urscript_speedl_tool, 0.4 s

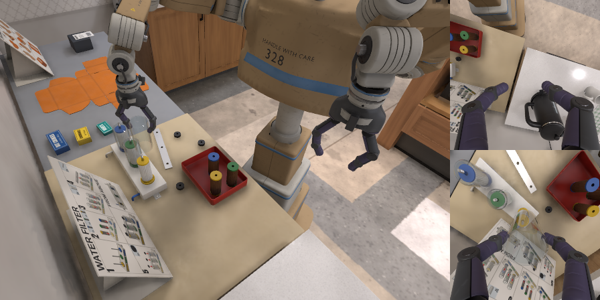R -250 603 667, 1 100 0, 97 -1 -24, 52, tips 0 -34 146, 0 35 146. L 248 425 393, 0 100 0, 83 0 -56, 54, tips 0 35 146, 0 -35 147. Base. Camera 888, 3 72 69, 100 -4 0

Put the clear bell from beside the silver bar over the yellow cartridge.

speedl(in_tool([-0.034, -0.012, 0.067, 0.00, 0.00, 0.00]), a=5) # right
rq_move(180) # right
set_thumb([0.000, 0.000, 0.000]) # right
set_index([0.000, 0.000, 0.000]) # right
speedl(in_tool([0.001, 0.001, 0.000, 0.00, 0.00, 0.00]), a=5) # left
rq_move(146) # left
set_thumb([0.000, 0.000, 0.000]) # left
set_index([0.000, 0.000, 0.000]) # left
set_base([0.000, 0.000, 0.000])
